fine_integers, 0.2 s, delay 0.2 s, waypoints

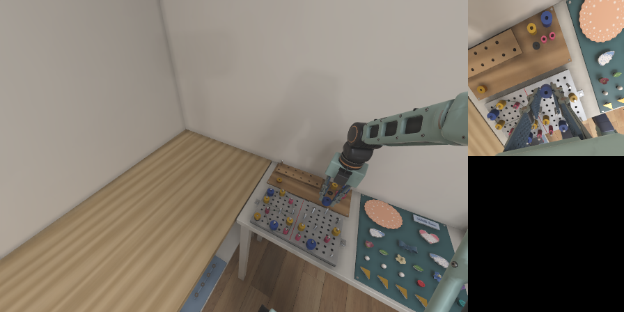R 510 143 90, 0 1 -100, -3 -100 -1, 27. Base. Camera -13 185 647, 60 45 -66, 60 -80 0
51028,14264,8996,-31327,531,-48,2695,0,0,0

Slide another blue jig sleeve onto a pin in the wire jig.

49039,8554,8396,-31362,-1538,-70,2217,46,24,0
